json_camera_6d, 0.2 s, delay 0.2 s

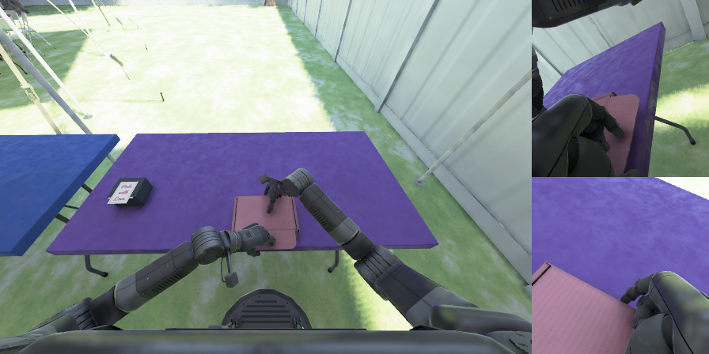R 6 101 724, -34 77 54, -12 -61 79, 54, tips 15 -1 124, 15 93 125, 6 43 74, -10 41 66, -21 39 60. L -3 244 605, 27 60 75, -83 54 -12, 25, tips 15 -18 124, 15 -74 125, 7 -43 74, -10 -40 66, -22 -39 60. Base. Head 0 49. Camera 1453, 0 -66 -75
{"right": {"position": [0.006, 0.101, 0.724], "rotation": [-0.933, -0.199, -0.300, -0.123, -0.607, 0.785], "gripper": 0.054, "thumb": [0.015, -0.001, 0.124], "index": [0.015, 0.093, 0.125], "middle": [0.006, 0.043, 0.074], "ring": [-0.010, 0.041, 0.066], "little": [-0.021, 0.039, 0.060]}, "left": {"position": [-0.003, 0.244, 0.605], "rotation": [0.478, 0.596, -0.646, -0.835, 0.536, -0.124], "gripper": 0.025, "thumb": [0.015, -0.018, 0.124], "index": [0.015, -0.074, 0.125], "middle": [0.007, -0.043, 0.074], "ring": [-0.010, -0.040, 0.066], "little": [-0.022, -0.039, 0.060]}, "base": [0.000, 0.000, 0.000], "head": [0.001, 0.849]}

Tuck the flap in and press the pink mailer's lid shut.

{"right": {"position": [0.006, 0.104, 0.723], "rotation": [-0.933, -0.206, -0.293, -0.122, -0.586, 0.801], "gripper": 0.048, "thumb": [0.014, 0.004, 0.125], "index": [0.015, 0.093, 0.125], "middle": [0.006, 0.043, 0.074], "ring": [-0.010, 0.041, 0.066], "little": [-0.021, 0.039, 0.060]}, "left": {"position": [-0.005, 0.251, 0.632], "rotation": [0.411, 0.764, -0.497, -0.839, 0.530, 0.122], "gripper": 0.026, "thumb": [0.016, -0.019, 0.124], "index": [0.015, -0.075, 0.125], "middle": [0.007, -0.043, 0.074], "ring": [-0.010, -0.040, 0.066], "little": [-0.021, -0.039, 0.060]}, "base": [0.000, 0.000, 0.000], "head": [0.001, 0.848]}
